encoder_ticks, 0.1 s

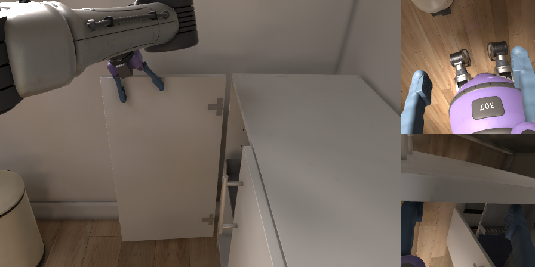R joints 83 36 -101 70 66 -76 40, 632 -347 306, 21 -34 -92, -1 -94 34, 100. L joints 115 10 -88 83 114 -99 76, 443 -1 618, 0 0 -100, 0 -100 0, 100. Torso joints 131. Camera -254 -461 755, 83 -5 -55, -4 -100 3
2988,2455,896,2847,2794,1182,2503,100,3361,2165,1044,2998,3349,925,2907,100,131

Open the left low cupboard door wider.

2979,2442,899,2815,2795,1189,2485,96,3361,2164,1044,2997,3349,925,2908,100,131
